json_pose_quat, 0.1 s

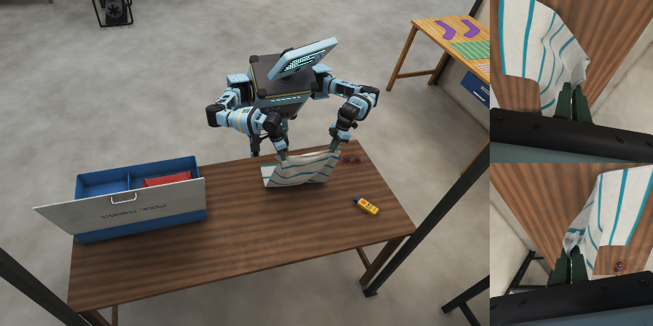R 583 -155 341, 20 28 -94, -98 4 -20, 4. L 586 96 340, 19 -27 -94, 98 3 19, 5. Base. Camera 1544 -614 1488, -63 18 -75, 24 97 3
{"right": {"position": [0.583, -0.155, 0.341], "rotation": [0.173, -0.694, 0.699, 0.031], "gripper": 0.004}, "left": {"position": [0.586, 0.096, 0.340], "rotation": [0.167, 0.695, 0.698, -0.031], "gripper": 0.005}, "base": [0.000, 0.000, 0.000]}

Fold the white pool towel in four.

{"right": {"position": [0.597, -0.156, 0.327], "rotation": [0.171, -0.694, 0.698, 0.027], "gripper": 0.000}, "left": {"position": [0.600, 0.097, 0.326], "rotation": [0.167, 0.695, 0.699, -0.028], "gripper": 0.003}}
